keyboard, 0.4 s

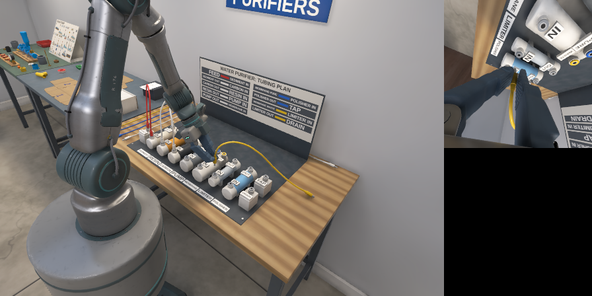R -12 585 772, 49 85 -19, 42 -4 91, 10. Base. Camera 727, 2 57 82, 100 -4 0

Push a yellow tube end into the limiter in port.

> a1 f14 w2 x10
